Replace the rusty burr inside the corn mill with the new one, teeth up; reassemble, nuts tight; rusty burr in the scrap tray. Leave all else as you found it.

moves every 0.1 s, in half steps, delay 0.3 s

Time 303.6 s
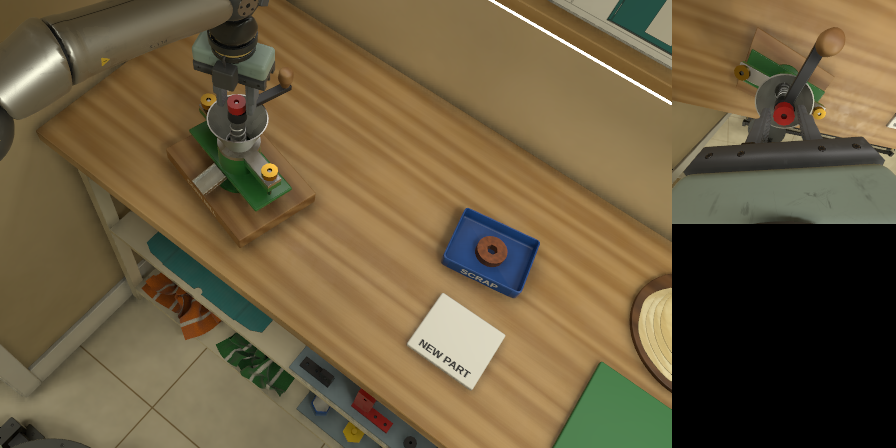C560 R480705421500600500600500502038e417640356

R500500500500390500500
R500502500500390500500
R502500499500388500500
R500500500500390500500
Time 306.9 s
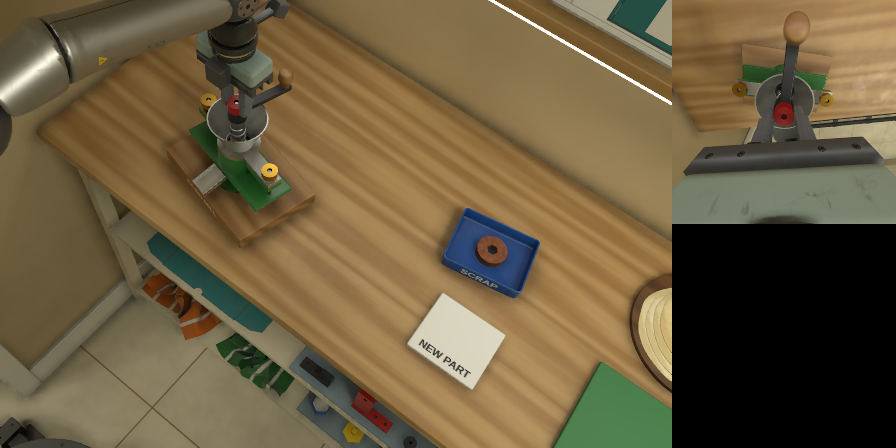C560 R480706421500600500563500422028e415642359

R500502500500610500500
R500502500500610500500
R500502500500612500500
R500502500500612500500
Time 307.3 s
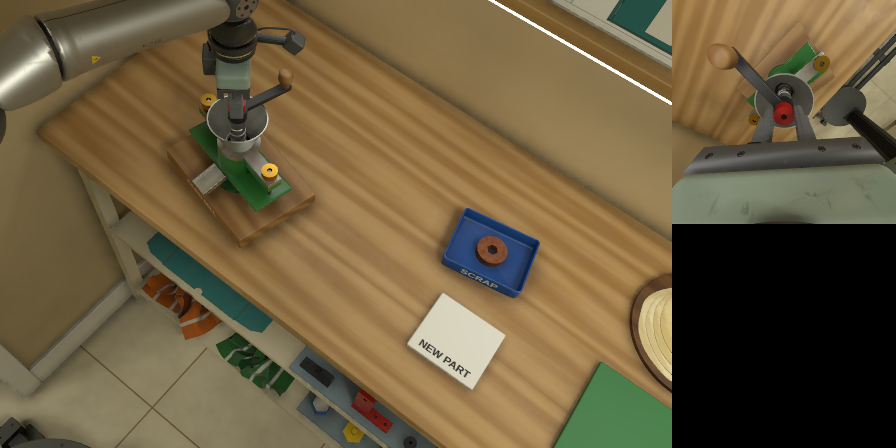C560 R480706421500600500484500401028e412644361

R500502500500610500500
R500502500500610500500e489514513
R500502500500612500500
R500502500498612501500
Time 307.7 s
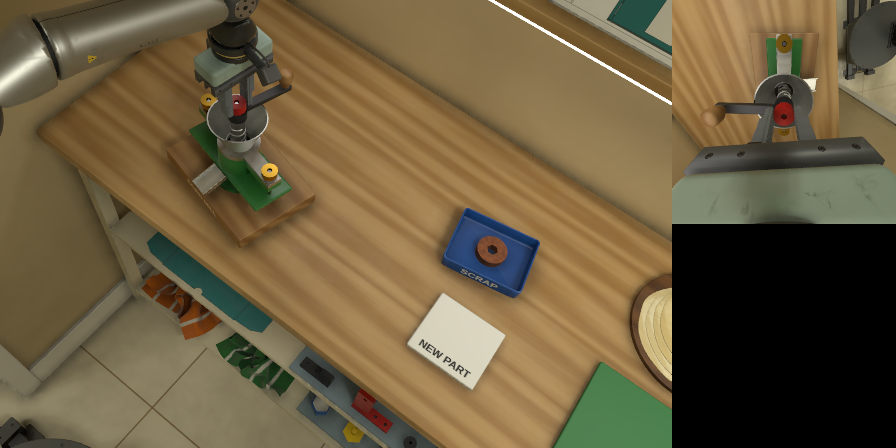C560 R480706421500600500410500456028e410646363

R500502500498602501500
R500500500500564500500
hold
hold
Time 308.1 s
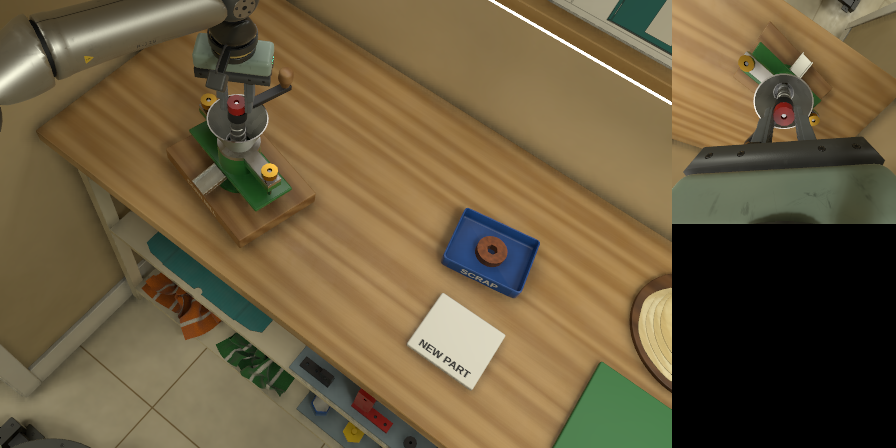C560 R480706421500600500405500531028e409649366

hold
R500500500500500500510
hold
hold
hold
